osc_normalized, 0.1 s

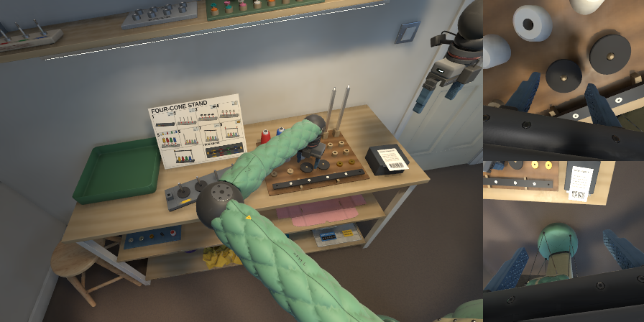R 580 -213 424, 0 0 -100, 0 -100 0, 110. L 802 8 56, 0 0 -100, -83 -56 0, 67. Base. Camera 271 464 855, 64 -19 -75, -39 -91 -11

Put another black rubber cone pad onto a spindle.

[0.002, 0.001, -0.001, 0.000, 0.000, 0.000, -1.00, 0.001, 0.001, -0.044, 0.000, 0.000, 0.000, -0.21, 0.000, 0.000, 0.000]
